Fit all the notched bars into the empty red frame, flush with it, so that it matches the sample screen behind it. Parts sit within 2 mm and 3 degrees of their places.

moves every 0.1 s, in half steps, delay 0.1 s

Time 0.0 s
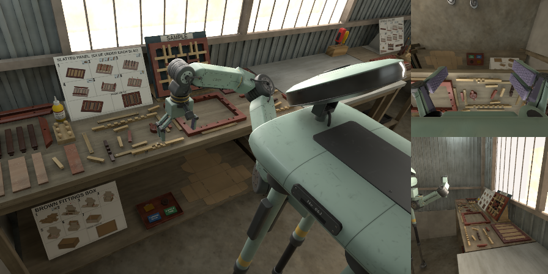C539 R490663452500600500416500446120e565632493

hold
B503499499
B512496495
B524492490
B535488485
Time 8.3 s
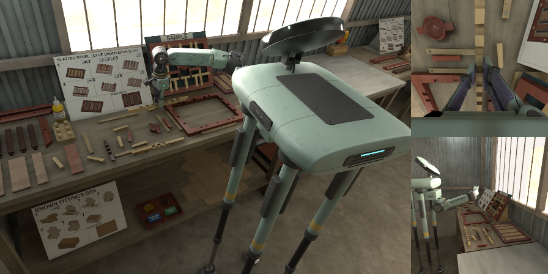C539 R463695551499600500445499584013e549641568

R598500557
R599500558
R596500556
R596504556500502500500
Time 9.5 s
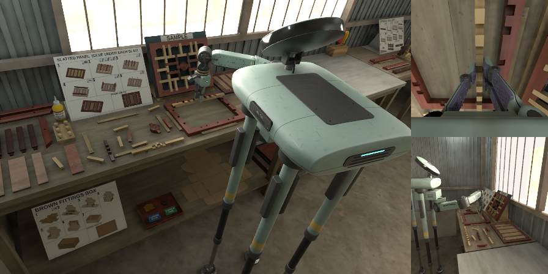C539 R511701579500600500446500584013e601648568

R499510502
R500508500
R501506498
R500506500
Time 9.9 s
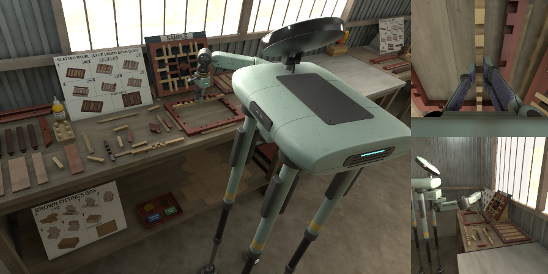C539 R511703579500600500446500584013e601649569

hold
R500502500
hold
R500502500
hold
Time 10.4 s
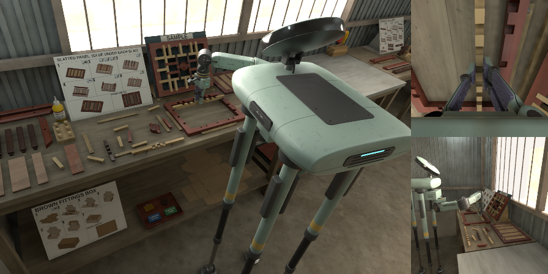C539 R511704579500600500446500584013e601649569

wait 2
R499502497
R500506496
R500508496
R501506498
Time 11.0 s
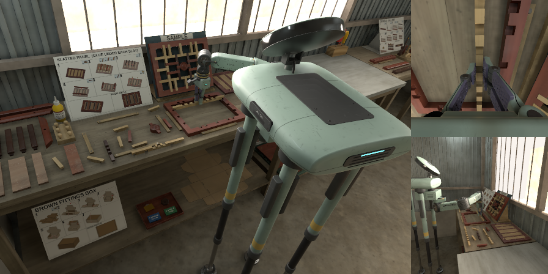C539 R511705578500600500446500584013e601650569

R500506500
R500508500
R500510500
R500510500
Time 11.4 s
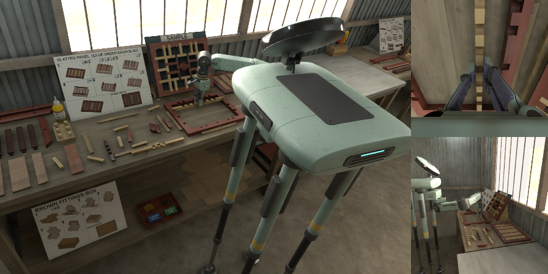C539 R511706578500600500446500584013e601650569

R500510500
R500510500
R500510500
R500508500
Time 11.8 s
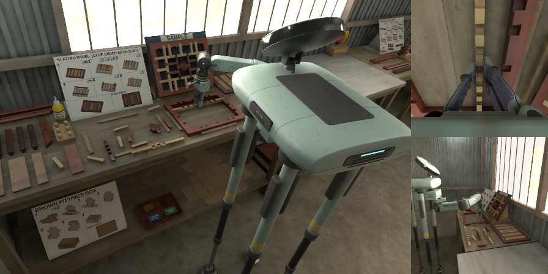C539 R511709578500600500446500584013e602652569

R500506500
R500502500
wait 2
R500502500500500500510
R500502500500500500508
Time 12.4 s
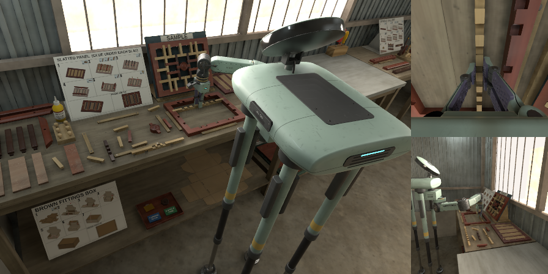C539 R511710578500600500446500584013e601652569

hold
hold
hold
hold
R500474500
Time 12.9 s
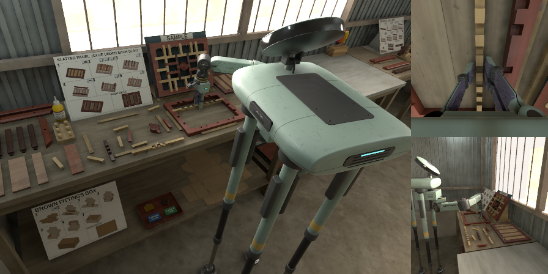C539 R511710578500600500446500584022e601652569

R506448501
R540444502
R576454506
R597470507
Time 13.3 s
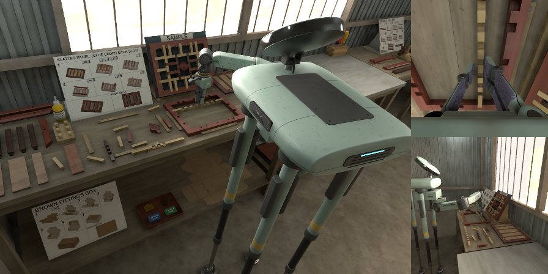C539 R515701578500600501446499584022e604648567

R604484505
R606494506498502499500
R608496507
R606498506
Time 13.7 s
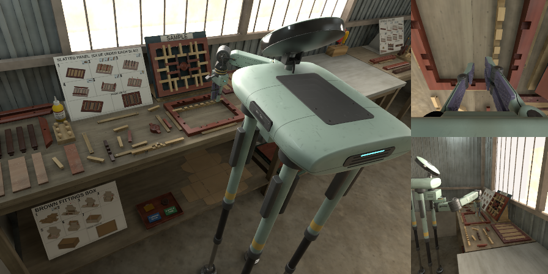C539 R537697580499600500447499585022e624649557

R608500507e576502430
R606502506e568486422
R606500506e561496424
R606500506e554514430
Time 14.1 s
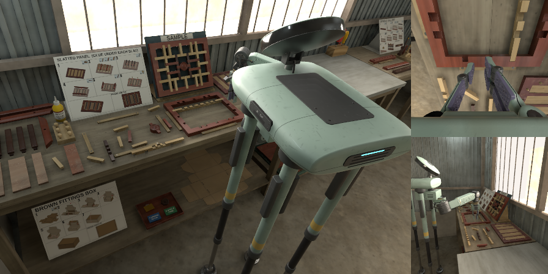C539 R560697581499600500447499585022e641650542

R607500509e547500425
R605500508e541482420
R608500507e534490425
R608500507
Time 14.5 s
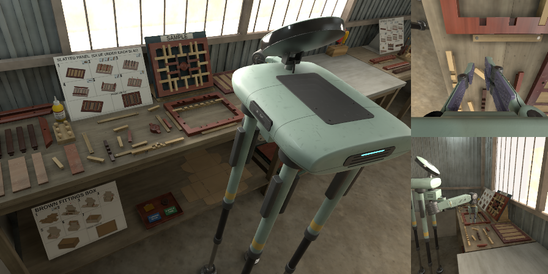C539 R583697583499600500447500585022e652650525

R606502506
R602504506e519496441
R593506505e510478446
R581508504
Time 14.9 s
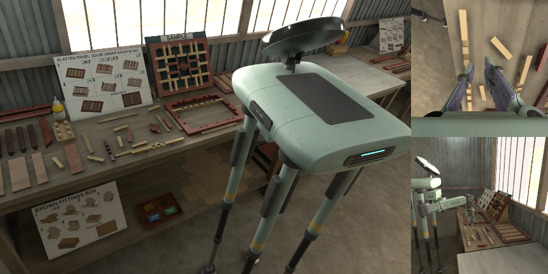C539 R609697584499600500447500585022e658650508

R562510503
R540516502501502498500
R521518502
R506514501
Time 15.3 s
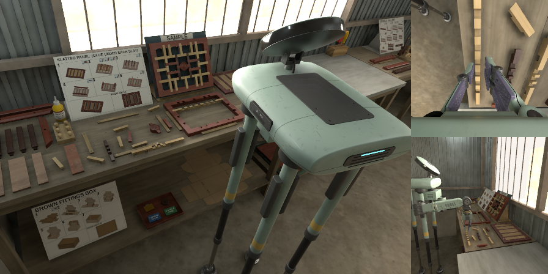C539 R620700585499600500448500585022e659652504

R502508501
hold
hold
hold
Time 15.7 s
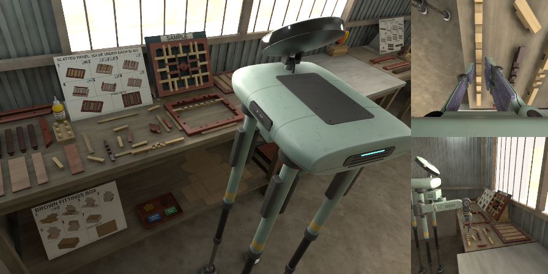C539 R621702585500600500448500585022e659653504

R499514497
R500526496
R499532497
R498530499
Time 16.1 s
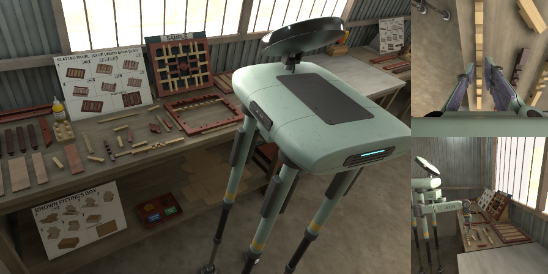C539 R621705584500600500448500585022e660654503

R500524500
R500516500
R500508500
hold
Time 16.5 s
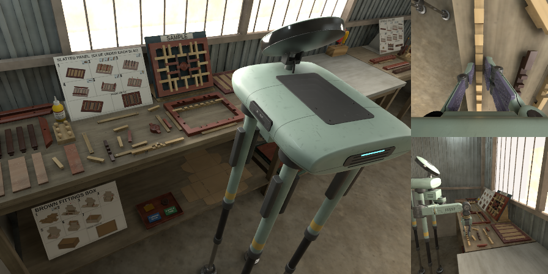C539 R620710584500600500448500585022e660656503

hold
R500502500500500500478
hold
hold
hold
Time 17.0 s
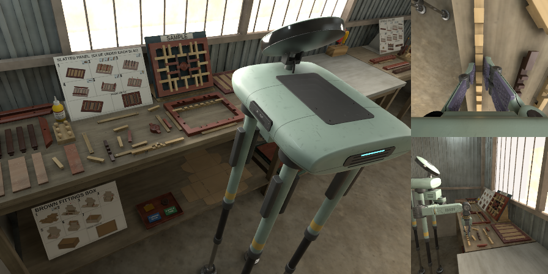C539 R620710584500600500448500585014e660657503

hold
hold
hold
hold
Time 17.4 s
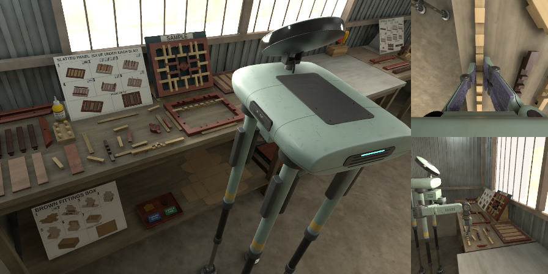C539 R620710584500600500448500585014e660657503

hold
hold
R500474500
R494446498
R468436489
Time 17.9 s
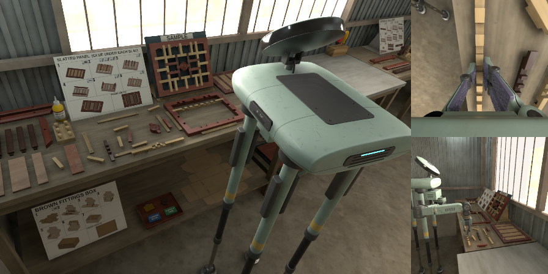C539 R621708584500600500448500585013e660656503

R438442478
R415460470
R403476467
R399490466
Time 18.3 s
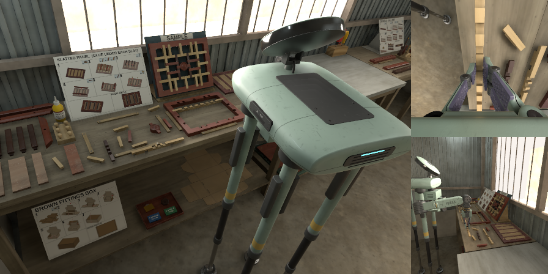C539 R608696580501600501448500585013e658648505

R396494464499498502500
R396498464e478472541
R398500465e474470545
R396500464e468472554
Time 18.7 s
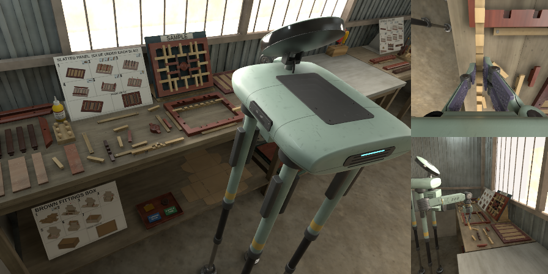C539 R587695572501600500447500585013e654643513

R398500465e467492566
R396500464e461504581
R396502464e451498584
R396502464e442506590
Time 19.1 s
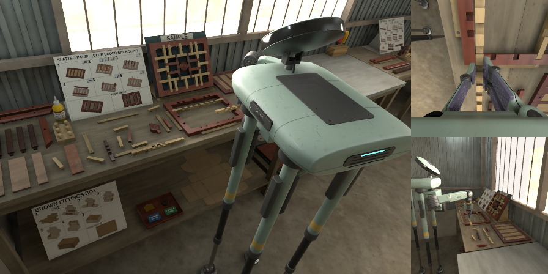C539 R564695565501600500447500585013e646639527

R399504466499498502500e433502585
R403508467e428506582
R409510470e423510578
R422516473e430506562
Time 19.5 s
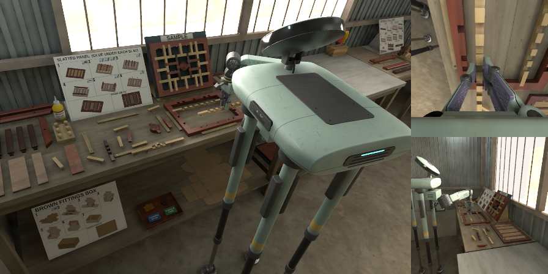C539 R540696556501600500446500584013e627639551

R441520481
R464522487
R483520495
R494518498
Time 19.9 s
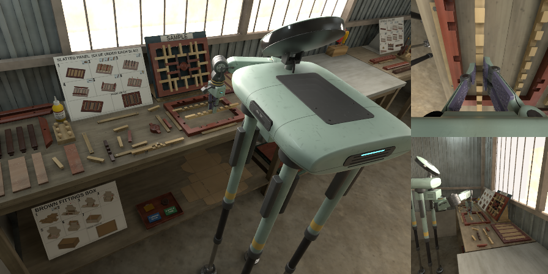C539 R529700552501600500446500584013e619639556

R498514499
R500510500
R502508501
R502506501
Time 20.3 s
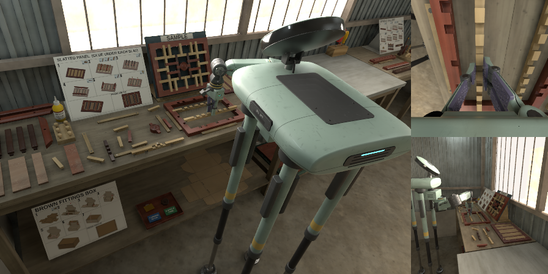C539 R528703552500600500446500584013e619640557

R500504500
hold
hold
hold
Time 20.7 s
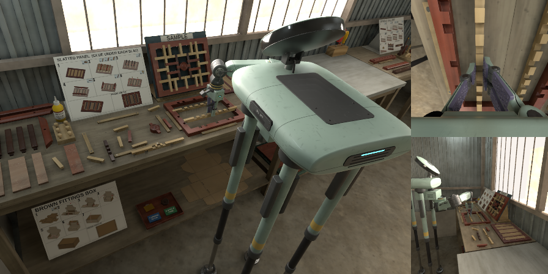C539 R528704552500600500446500584013e619641557

R500504500
R498508499
R498512499
R500512500
R500510500
